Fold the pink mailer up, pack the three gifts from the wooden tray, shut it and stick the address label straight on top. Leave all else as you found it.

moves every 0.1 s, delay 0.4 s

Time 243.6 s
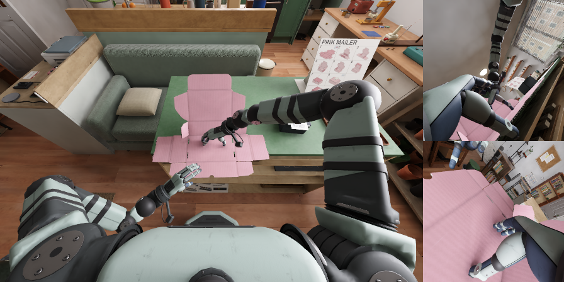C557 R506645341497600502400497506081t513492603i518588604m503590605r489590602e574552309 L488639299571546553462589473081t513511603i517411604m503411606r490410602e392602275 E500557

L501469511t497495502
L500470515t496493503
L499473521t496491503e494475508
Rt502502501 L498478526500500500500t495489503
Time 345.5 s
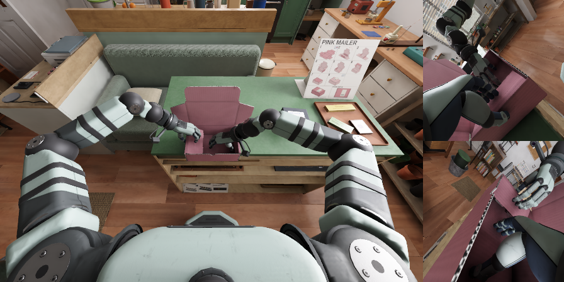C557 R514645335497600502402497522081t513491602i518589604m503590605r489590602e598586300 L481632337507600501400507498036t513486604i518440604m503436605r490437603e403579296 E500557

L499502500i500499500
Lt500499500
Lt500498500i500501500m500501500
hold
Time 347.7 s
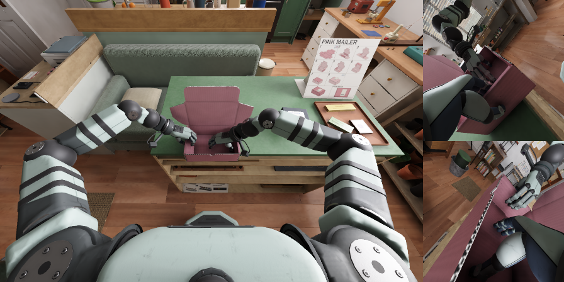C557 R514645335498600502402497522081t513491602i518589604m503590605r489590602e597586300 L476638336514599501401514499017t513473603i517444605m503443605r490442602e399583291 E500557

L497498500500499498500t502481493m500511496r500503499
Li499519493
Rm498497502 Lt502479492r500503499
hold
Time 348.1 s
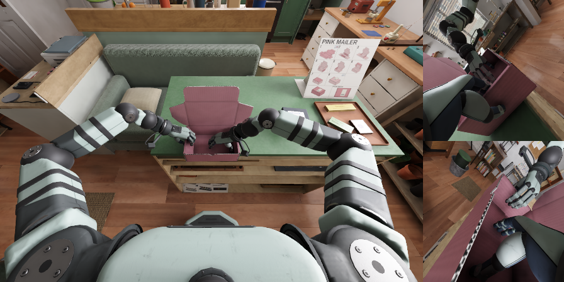C557 R514645335498600502402498522081t513492602i518589604m503591605r489590602e597586300 L476638336519598501402519499016t513473603i517445605m504444605r490443602e398584290 E500557

Rt500501500 L498499501t503477490i501520492m501511495
Rm498496502
Lt504476489i500521491m501512495
hold
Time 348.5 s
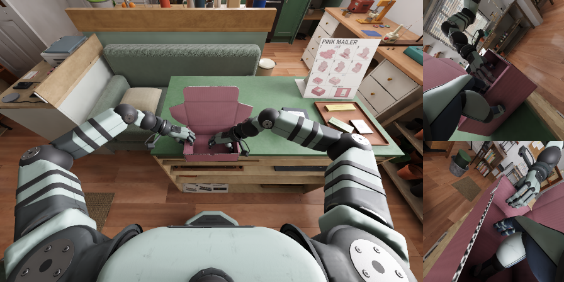C557 R514645335498600502402498522081t512492602i518589604m503591605r489590602e597586300 L476638336521598501402521498015t512473604i516446605m503445606r490444601e397585289 E500557

hold
Rm498495502
hold
Rt501502501
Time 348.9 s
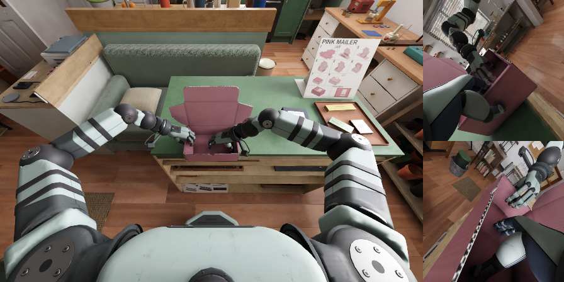C557 R514645335498600502402497522081t513492602i518589604m503591605r489590602e597586300 L476638336521598501402521498015t513473603i519446606m504445605r490445601e397585289 E500557

hold
Rm498495502
Rm498495502
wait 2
Rm498494502
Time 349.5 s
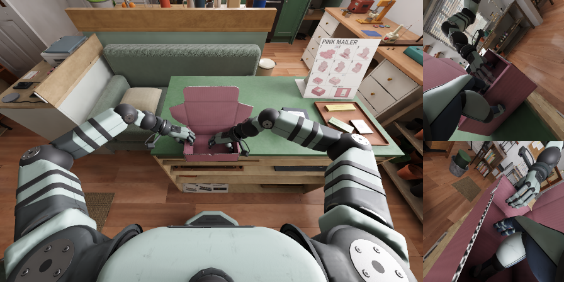C557 R514645335498600502402497522081t513492602i518589604m503590605r489590602e597586300 L476638336521598501402521498014t513472603i517446605m504445606r490445601e397585289 E500557

Rt501502500
Lt502482493i500517494m500510496
Lt500494498i500505499m500503499r500501500
Lt500501500i500499500m500499500r500499500
Lt500501500i499498500m500498500r500498500
Lt500501500r500498500
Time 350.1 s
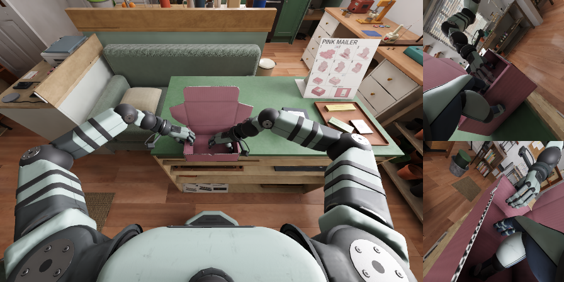C557 R514645335498600502402498521081t513492603i518589604m503590605r489590602e597586300 L476638336521598501402521498014t513472603i517446605m504445605r490445601e397585289 E500557

Lt500501500i500499500m500499500r500498500
Lt500503500i500498500m500497500r500497500
Rm498493502 Lt500507500i500494499m500494499r500493500
Lt500511501i500491499m500490499r500490500
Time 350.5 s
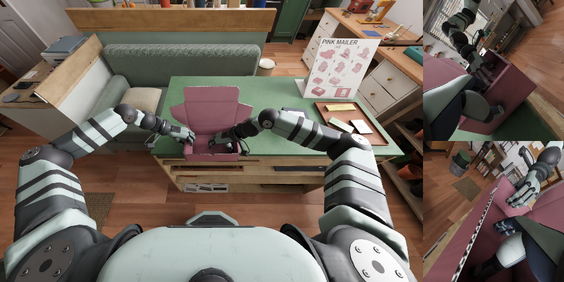C557 R514645335498600502402497521081t513492602i518589604m503590605r489590602e597586300 L476638336521598501402521498017t513474603i518444606m504444606r490444601e397585289 E500557

Rt502502501m499493503 Lt500512501i500489499m500488499r500489501
Lt500509501i500491499m500490499r500493501
Li500494499r500498500
Lm500501500
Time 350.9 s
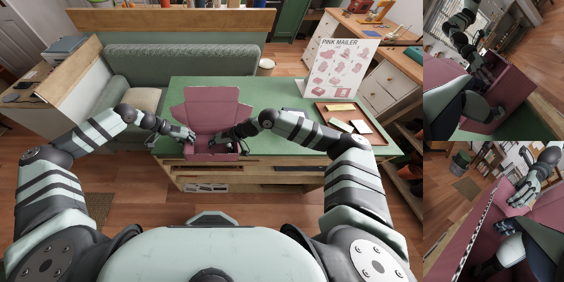C557 R514645335498600502402497521081t513492602i518589604m503590605r489590602e597586300 L476637336521598501402521498024t513476603i517440606m504439606r490440602e397585289 E500557

Li500500501m500504501r500502500
Lt500501500i500504501m500505501r500502500
L503501500499500504500i500505501m500505500
Rm498493502 L506502500499500508500r500502500
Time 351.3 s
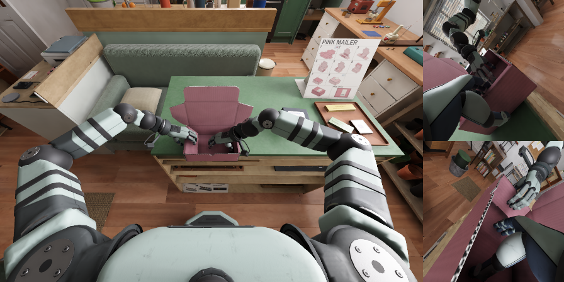C557 R514645335497600502402497522081t513491602i518589604m503590605r489590602e597586300 L476637336521598501402521498048t513488605i517428604m504427605r489430602e397585289 E500557

L508503501500500510500m500504500r500501500
L508504501500500510500
Rt502502500 L508503500500500509500e514497514
L508503500499500509500e515498513
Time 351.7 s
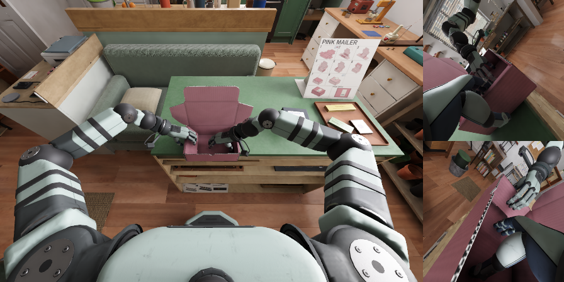C557 R514645335497600502402497522081t513491603i518589604m504590605r489590602e598586300 L476637336519598501402519498046t513489605i517430605m504430605r489431602e398584290 E500557

L507502501500500510500e516497513
L507502501500500509500m499500500e515494512
L505502500500500506500e510495508
L502501500m500499500e505499504
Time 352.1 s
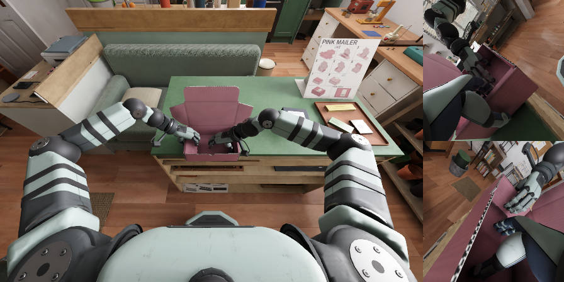C557 R514645335497600502402497521081t513491603i518589604m503590605r489590602e597586300 L479639336506600501400506498044t513489605i517432605m504434605r490432602e403582295 E500557

Lt500497500m500499500e501502500
hold
Lt500496500m500499500
Lt500497500i500501500m500501500r500501500
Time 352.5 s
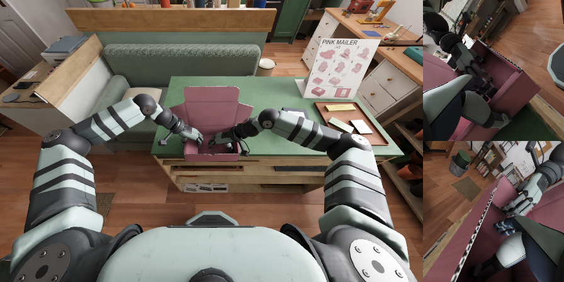C557 R514645335497600502402497521081t513491602i518589604m503590605r489590602e597586300 L481640336494600500400494498046t513491605i517432605m503434605r490432602e408580299 E500557

L500500500t500490499i500505499m500503499r500505500
L499499500500500499500t501479497i500512499m500507499r500506500
L497498500500500498500t502468492i500517497m501510498
L497498501500500497500t503468491i500515497
L498497501500500497500t503467489i500515496m500510498r500502500
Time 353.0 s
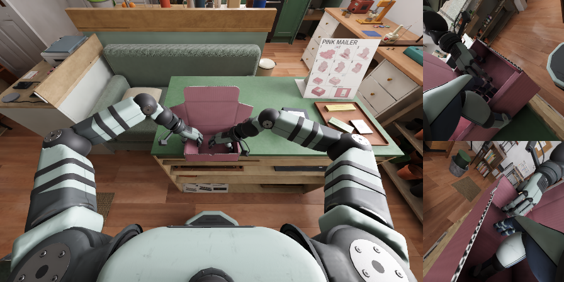C557 R514645335497600502402497521081t513491602i518589604m503590605r489590602e597586300 L481640336494600500400494498046t513491605i517432605m503432605r490432602e408581299 E500557

L501496501500501496500t503470489i500512497m500509499r500505500
L502496500501501495500i499512497m500508499r500508500
Rm498494502 L500496500501500494500t503472488i499514496m500507499r500509500
L499496500500500494500t503470487i499515495m500508498r500507500
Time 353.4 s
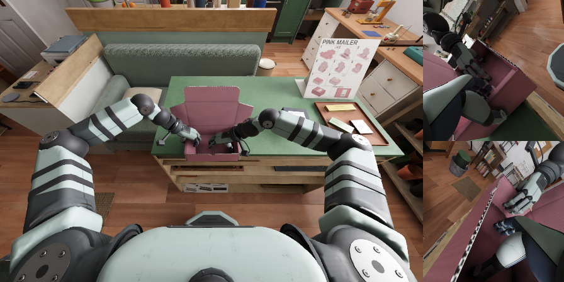C557 R514645335497600502402497521081t513491602i518589604m503589605r489590602e598586300 L479639336495600500400495498025t513481604i518445604m504441604r490438602e407581298 E500557

Rm498494502 L499496501500500493500m500508498r500506500
L498496501501500493500t504471488i500515495r500505498
L497496501501500492500t504472488m501508497r500505498
Rt501502500m498494502 L497495501500500493500t504472487i499516494m501509496r501505498
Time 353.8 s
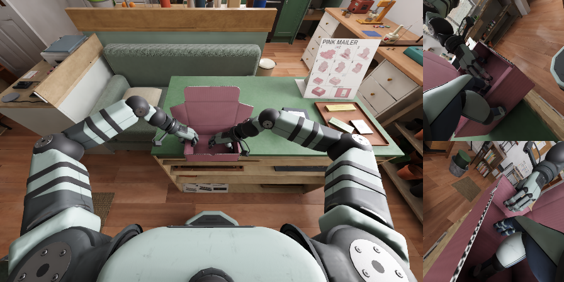C557 R514645335497600502402497521081t513491602i518589604m503589605r489590602e598586300 L478639336501600501400501498016t513476603i517448604m503447604r490445602e404582295 E500557

L499495500500500494500i499515494m501510496
L501495500500500495500m500507498
Rm498495503 L501495500501500496500t504475488i500514494m500507498
L501495500501500496500m500508497
